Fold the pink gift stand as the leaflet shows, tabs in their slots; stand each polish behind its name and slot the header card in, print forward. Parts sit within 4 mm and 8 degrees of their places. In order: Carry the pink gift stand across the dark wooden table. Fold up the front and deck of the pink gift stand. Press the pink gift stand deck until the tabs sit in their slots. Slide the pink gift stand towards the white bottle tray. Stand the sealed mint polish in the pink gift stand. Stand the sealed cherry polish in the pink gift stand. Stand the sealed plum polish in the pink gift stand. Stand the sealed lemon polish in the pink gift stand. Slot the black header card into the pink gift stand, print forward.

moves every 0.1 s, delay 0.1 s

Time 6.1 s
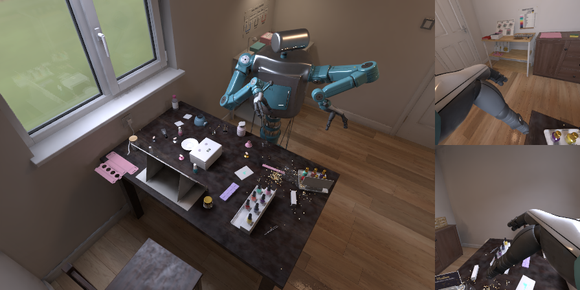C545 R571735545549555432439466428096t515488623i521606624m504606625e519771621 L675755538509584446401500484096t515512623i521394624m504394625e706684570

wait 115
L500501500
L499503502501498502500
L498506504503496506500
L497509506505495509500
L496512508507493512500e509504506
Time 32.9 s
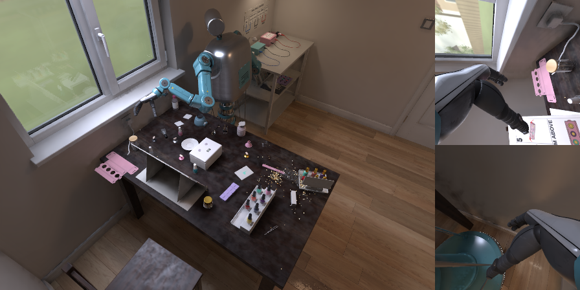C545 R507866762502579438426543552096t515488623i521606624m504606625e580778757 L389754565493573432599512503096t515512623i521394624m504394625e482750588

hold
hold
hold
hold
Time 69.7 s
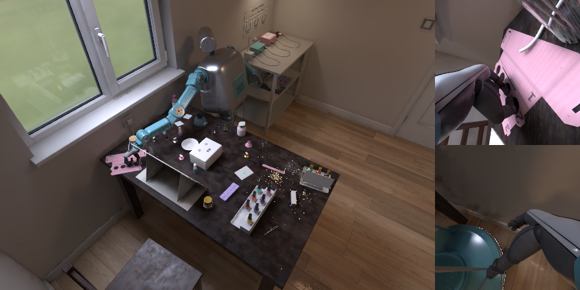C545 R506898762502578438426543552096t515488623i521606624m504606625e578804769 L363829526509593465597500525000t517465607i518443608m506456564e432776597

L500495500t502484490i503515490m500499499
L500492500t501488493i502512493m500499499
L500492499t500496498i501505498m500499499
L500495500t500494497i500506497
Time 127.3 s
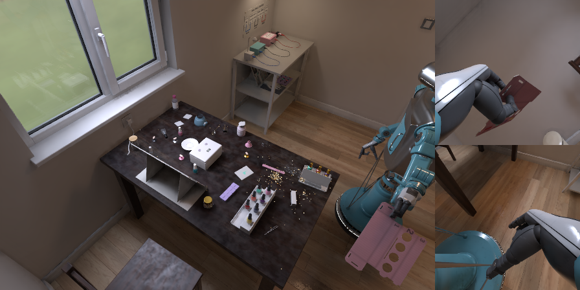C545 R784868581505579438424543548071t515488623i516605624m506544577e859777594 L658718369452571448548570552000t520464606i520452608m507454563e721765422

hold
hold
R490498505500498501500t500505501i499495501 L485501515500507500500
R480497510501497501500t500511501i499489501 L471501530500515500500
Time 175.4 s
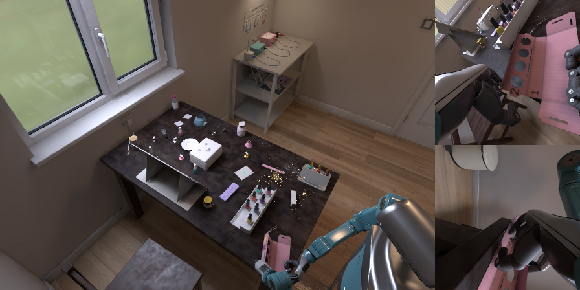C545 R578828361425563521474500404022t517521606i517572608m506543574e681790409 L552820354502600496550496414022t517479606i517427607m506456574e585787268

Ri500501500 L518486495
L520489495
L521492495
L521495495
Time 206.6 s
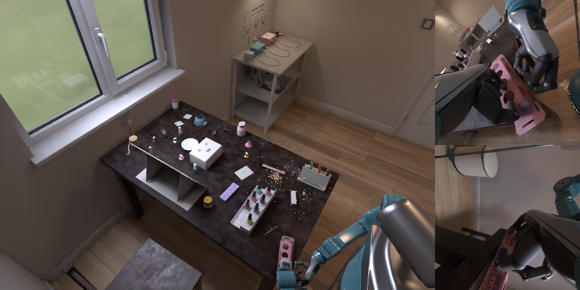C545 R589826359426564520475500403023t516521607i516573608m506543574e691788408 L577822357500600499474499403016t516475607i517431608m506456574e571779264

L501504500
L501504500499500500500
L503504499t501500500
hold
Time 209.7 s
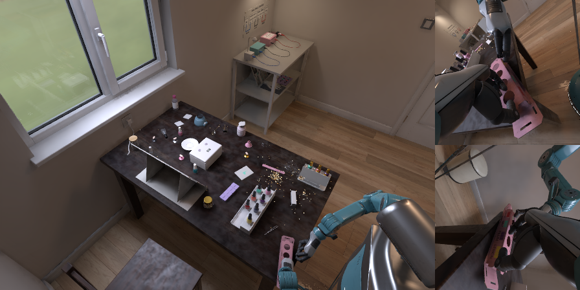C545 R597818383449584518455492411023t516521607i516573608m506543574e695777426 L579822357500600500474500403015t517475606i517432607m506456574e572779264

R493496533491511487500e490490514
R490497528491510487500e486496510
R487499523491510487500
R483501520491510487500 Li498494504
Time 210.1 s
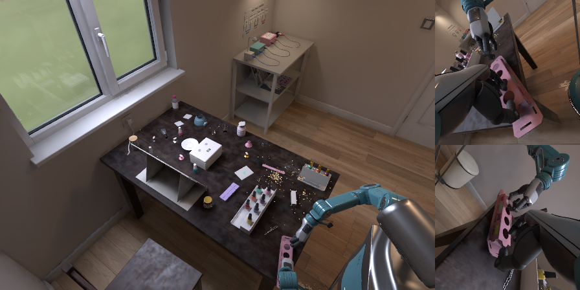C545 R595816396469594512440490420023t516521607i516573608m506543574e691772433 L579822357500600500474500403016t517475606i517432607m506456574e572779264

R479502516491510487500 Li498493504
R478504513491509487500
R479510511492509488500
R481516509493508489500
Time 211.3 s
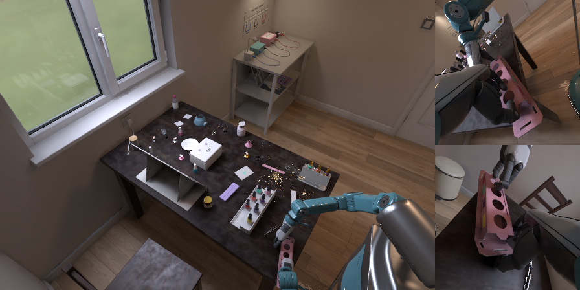C545 R581829397497600497424496436023t516520607i516573608m506543574e670780428 L579822357500600500474500403016t517475606i517431608m506456574e572779264

R499495496
R498496496t500501499
R498496497
R499497497
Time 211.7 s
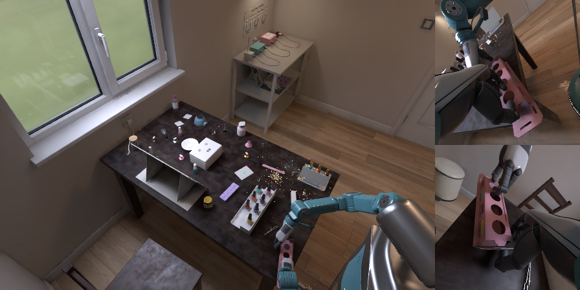C545 R581827395497600497424496436023t516520607i516573608m506543574e669781427 L579822357500600500474500403016t517475606i517431608m506456574e572779264

R499498497
R499499497t501501500
R499499497
R499499496
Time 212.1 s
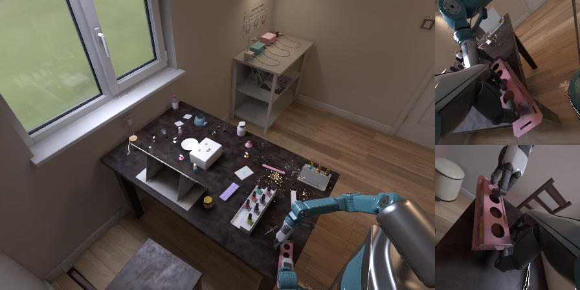C545 R580826394497600497424496436023t516521606i516573608m506543574e668781427 L579822357500600500474500403016t517475606i517431608m506456574e572779264

R499499496
R499500496
Rt502503499
Li498493504
R500499502t503503498
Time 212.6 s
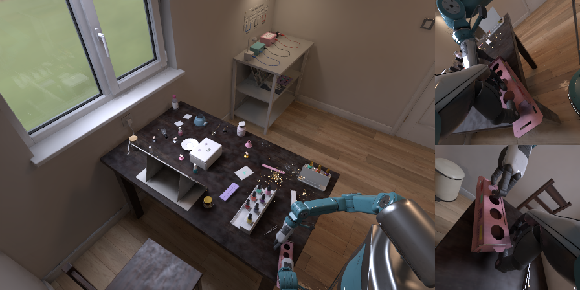C545 R580826393497600498424496436024t515520607i516573608m506543574e668781427 L579822357500600500474500403016t517475606i517431607m506456574e572779263

R502497507t503504498
R503494512
R504493514
R502495510t499499501
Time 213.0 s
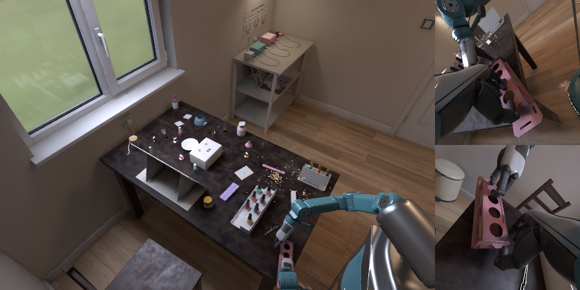C545 R581824395497600497424496436021t518523605i516573608m506543574e669780429 L579822357500600500474500403016t517475606i517431608m506456574e572779263

Rt499498501
hold
hold
hold
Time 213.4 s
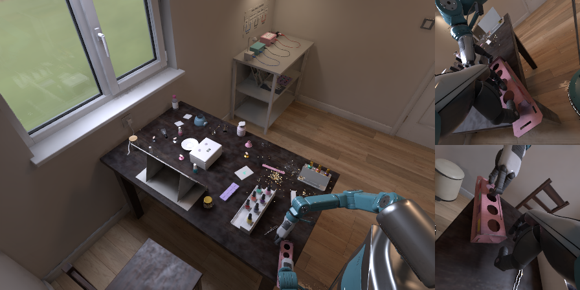C545 R582823398497600497424496436022t517521606i516573608m506543574e670779430 L579822357500600500474500403016t517475606i517431608m506456574e572779263

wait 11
R501499499500501500500 Lt500501500
R504490494501504499500 Lt500504500i498489504
R508483487501508499500
R509488478501510499500 Li498488503
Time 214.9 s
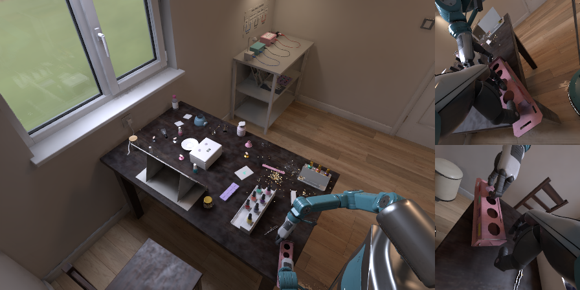C545 R583820396497600498421497439022t517521606i516573608m506543574e670779430 L579822357500600500474500403018t517477606i517430608m506456574e572779264

R508498474501509498500 Li498488503
R505506477501507499500
R503510484500505499500
R502511493
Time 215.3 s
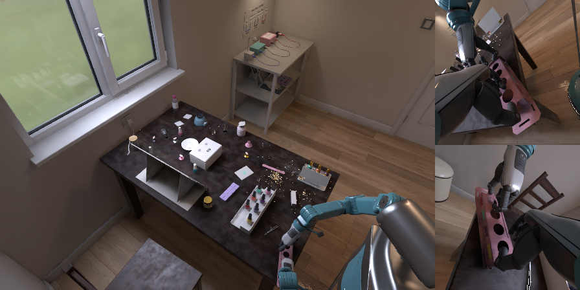C545 R586820386499600500414499449022t517521606i516573608m506543574e672782425 L579822357500600500474500403022t517478606i517427607m506456574e572779263

R501511498 L500504500i498491504
L499495498499497500500
L496486496500494500500
L493487492502490500500i500499500
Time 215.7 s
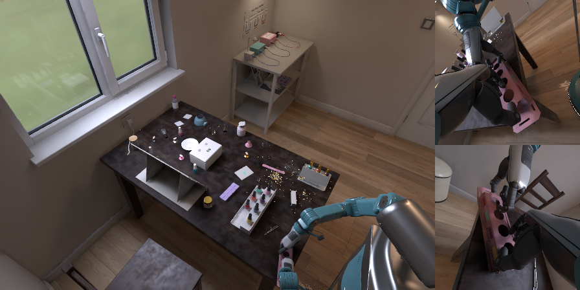C545 R586822385499600499413499450022t517521606i517572607m506543574e673784423 L579820356500600500477500403026t517479606i515419611m506456574e572779263

R501504501 L490494489503486501500i501507497
Rt499500501 L489499487503483500500i502509497
L488500487504483500500i501507498
L488501487504483500500
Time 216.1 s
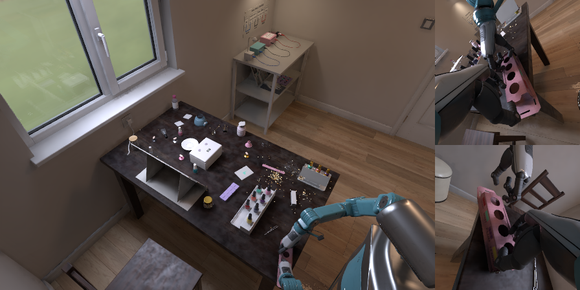C545 R586822385499600499413499450022t517521606i517572607m506543574e673784423 L574817352499600504498504400023t517479606i516425608m506456574e575779256

L489502488504483501500
L489503488504484501500
L489506488504484501500e515502483
Ri500500502 L491518490505487501500e519503484
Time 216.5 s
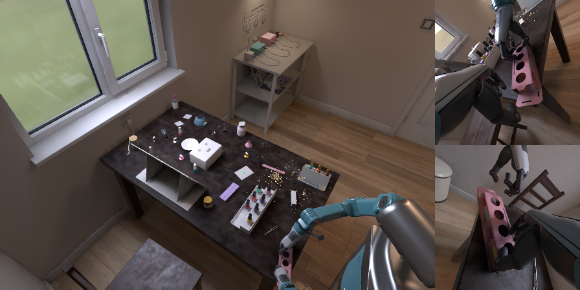C545 R586822385499600499413499450022t517522606i517572607m506543574e673784423 L569818347497599510523510403022t517479606i516427608m506456574e581781248

L494528494507491501500
Rt500499501 L499528503506495502500
Ri500501501 L503520511
R501505501t499499501 L504509513
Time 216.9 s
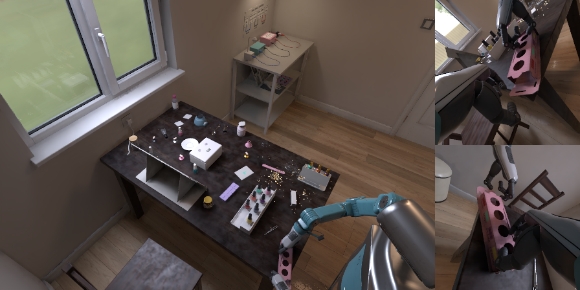C545 R586822385499600499413498450022t517521607i517572608m506543574e673784423 L567828346494598517534518408022t517479606i516427608m506456574e589783243

L502500510499500500500
L501498508496500498500
L501498508494500498500
Ri499502501 L502499507493500498500
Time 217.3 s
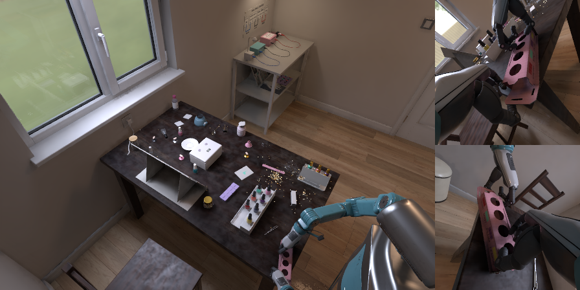C545 R586822385499600499413499450022t516521606i517572608m506543574e673784423 L568829350495599514534515407022t517479606i516427608m506456574e590786248

L502498506493500497500
L501497505495500498500
L500496504497501499500
L500496504498500499500
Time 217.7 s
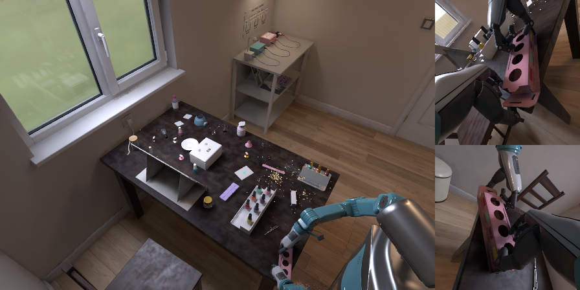C545 R586822385499600499413499450022t516521606i517572607m506543574e673784423 L569828352498600506534506406022t517479606i516427608m506456574e588786255

L501496504
Rt500499500 L501497504
L501497504
Ri499502502 L501498503
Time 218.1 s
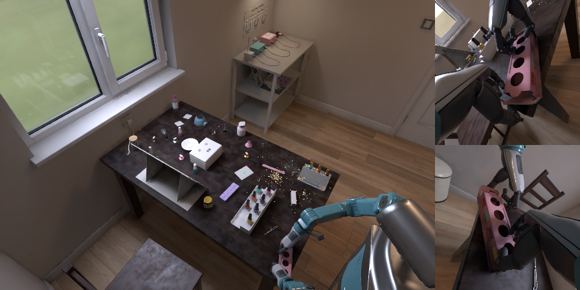C545 R586822385499600499413499450022t516521606i517572607m506543574e673784423 L570827354498600504534505406022t517479606i516427608m506456574e587787257

Rt500499501 L501498503
Ri499503502 L500499504
L500499504t501500500
L501499503
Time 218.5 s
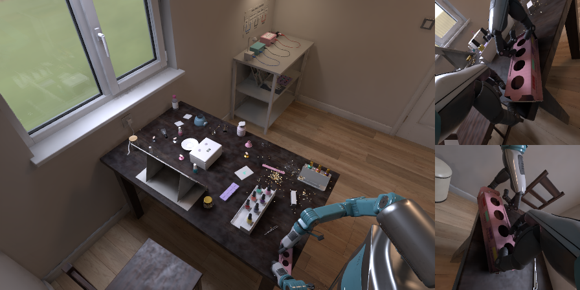C545 R586822385499600499413498450022t516521606i517572607m506543574e673784423 L570826355498600504534505406022t517479606i516427608m506456574e587787258

L501500503
hold
hold
L498499496t499500500
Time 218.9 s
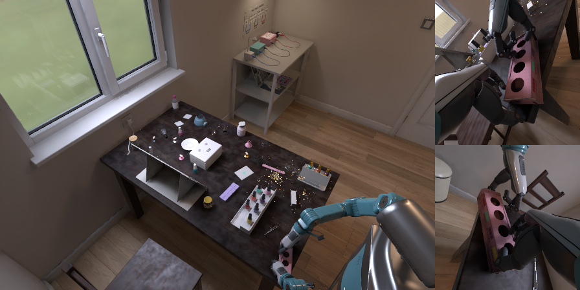C545 R586822385499600499413498450022t516521606i517572607m506543574e673784423 L570826356498600504534505406022t517479606i516427608m506456574e587787259

L497498491
Ri499504502 L497495487
L497492486
L497494491
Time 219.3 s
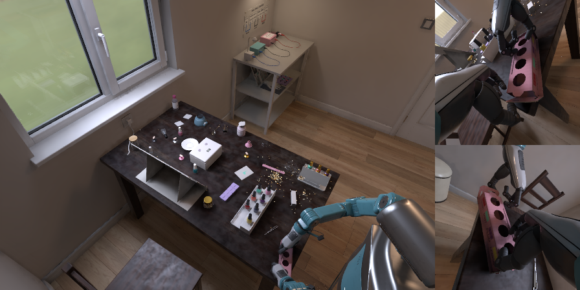C545 R586822385499600499413498450022t516521606i517572607m506543574e673784423 L569824352498600504534505406022t516479606i516427608m506456574e586786256

hold
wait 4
Rt501499501
hold
Rt501498501
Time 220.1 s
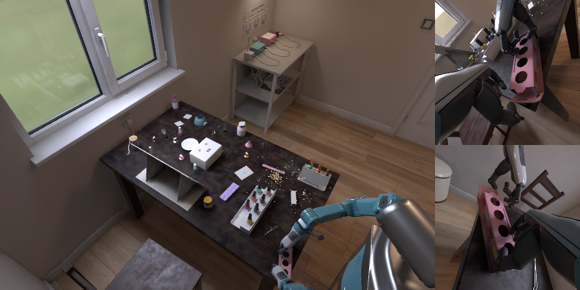C545 R586822385499600499413498450022t516522606i517573607m506543574e673784423 L569823350498600504534505406022t516479606i516427608m506456574e586785254

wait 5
R501507501 L501504501
R501508501 L502507503
R501509501 L502510507500499500500
R500509500t501498502 L502511511
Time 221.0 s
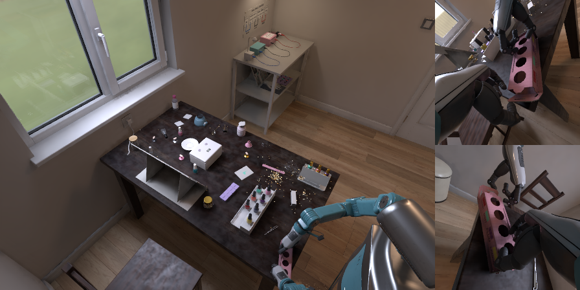C545 R586822385498600499413498450022t517521606i517572607m506543574e673784423 L569824351498600504534505406022t516479606i516427608m506456574e586786254

L502506509
Ri499505503 L501500506
Rt501499502 L500498504
L500498504
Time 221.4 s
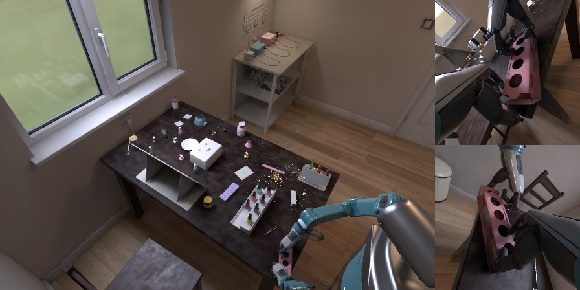C545 R586822385499600499413498450022t517521606i517572607m506543574e673784423 L570827354498600504535505406022t516479606i516427608m506456574e588787258

L500498504
L500499505
Rt501499502 L500500505t501500500
Ri499506503 L500500504
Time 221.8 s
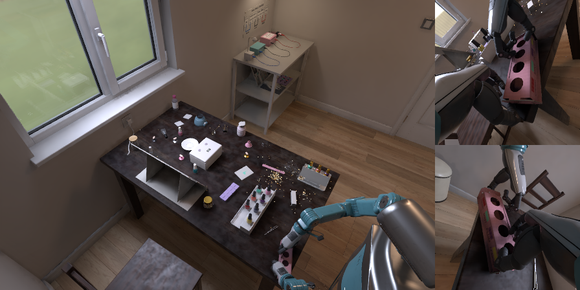C545 R586822385499600499413498450022t517521606i517572607m506543574e673784423 L571826356498600504535505406022t516479606i516427608m506456574e588788260

Lt501499500
hold
L499499497
L498497491
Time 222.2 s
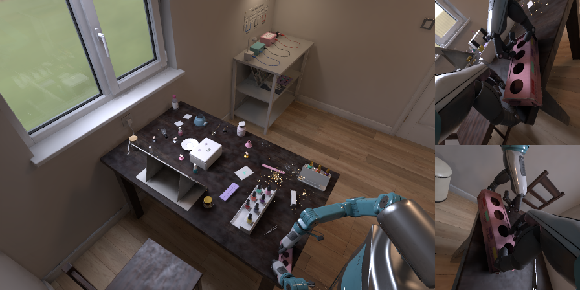C545 R586822385499600499413498450022t516521606i517572607m506543574e673784423 L571826357498600504535505406023t516480607i516427608m506456574e588788260

L496493485
Rt501499502 L495490483
L496494489
Rt501500503i499506504 L498499496
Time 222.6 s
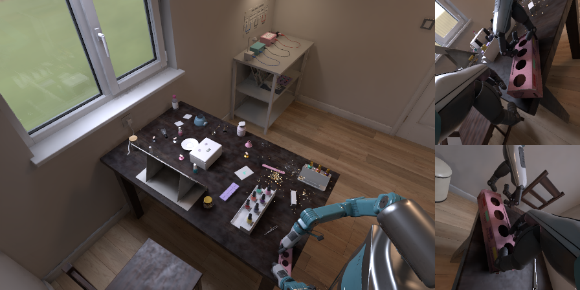C545 R586822385499600499413498450022t516521606i517572607m506543574e673784423 L570823351498600505535505406022t517479607i516427608m506456574e587786255

hold
hold
Rt501499502i499506503
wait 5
Rt501499501
hold
hold
hold
R502509501 L500500500
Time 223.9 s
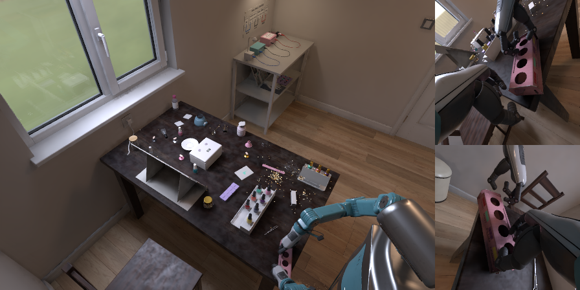C545 R586822385498600499413498450022t516521607i517573608m506543574e673784423 L569822350498600504535505407022t517479607i516427608m506456574e586786254

R502504501501500499500e502497498 L499495500e500496500
R501496501t502498501i499506502e502487501 L499487500e503489501
R501485500t501498501e500477504 L499479500e506482502
R500476500t500500499i500501500e498472506 L500475500e506479502
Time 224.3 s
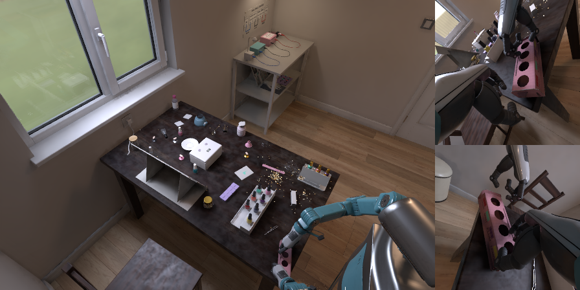C545 R586820385499600500413499450025t518521608i516577610m506543574e673782423 L569818350498600504535505407022t517479607i516427608m506456574e587784254

R500474500t499501499i501496498e498472506 L500474500e505479502
R500478501i501495498e499474504 L500477500e505480501
R500481501e500475503 L500481500e505480501
R500485500e501476501 L500486500e506480501
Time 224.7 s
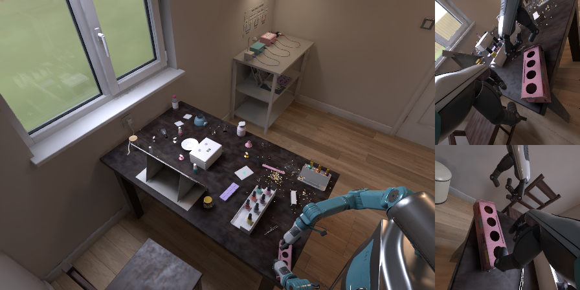C545 R586810385499600500413499450023t517521607i517574608m506543574e673770425 L569808350498600504535505406022t517479607i516427608m506456574e589775255

R500492500i500499500e501482501 L500493500e507486501
Re500492501
R500501500
L500500500
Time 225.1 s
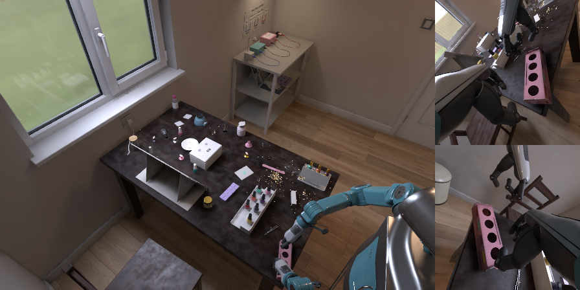C545 R586807385499600500413499450022t517521607i517573608m506543574e673762425 L569805350498600504535505406022t517479607i516427608m506456574e591769255

hold
hold
hold
hold
Lt500502503i499497504
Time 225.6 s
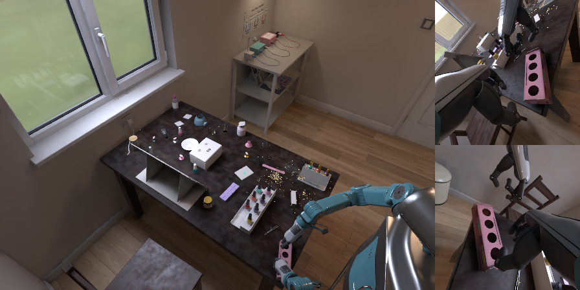C545 R586807385499600500413499450022t517521607i517573608m506543574e673763426 L569805350498600504535505407022t517479607i516427608m506456574e591769255

Lt501509512i498488513
Lt501521517i498476516
Lt498529513i500473511
Lt498524506i501483504
Lt498514500i501491499
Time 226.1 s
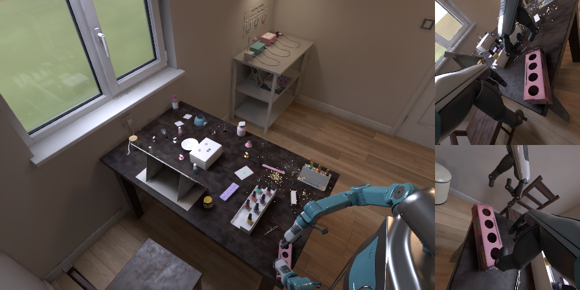C545 R586807385499600500413499450022t517521607i517573608m506543574e673763426 L569805350498600504535505407053t518498623i514403625m506456574e591769255

Lt499505499
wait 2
Lt500501500
Ri500500501
Rt501496507i499506509
Rt501485515i498518516
Rt500474517i499525515
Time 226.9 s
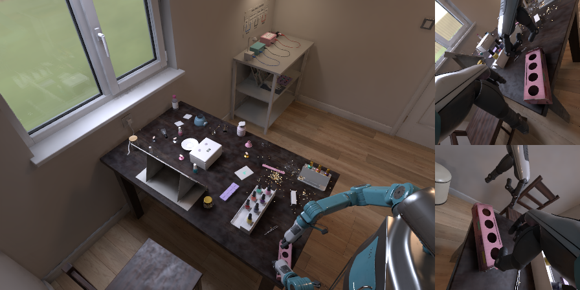C545 R586807385499600500413499450023t517521608i516574611m506543574e673763426 L569805350498600504535505407071t515512623i515396624m506456574e591769255

Rt499473510i500525506
Rt500481502i501514500
Rt498492499i500506499
Rt498496499
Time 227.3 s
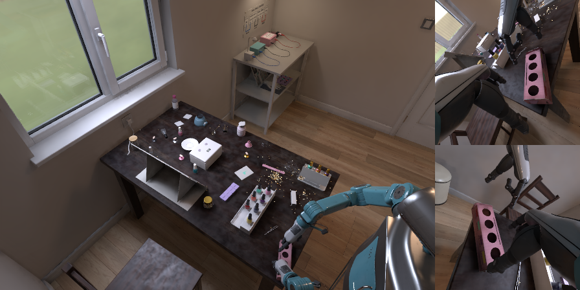C545 R586807385499600500413499450066t517492624i515603624m506543574e673763426 L569805350498600504535505407071t515512623i515396624m506456574e591769255

Ri500501500
hold
Rt500499500
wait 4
R503495512497507501500t500507502i500495502 L501500502502496497500t500493501i500506501
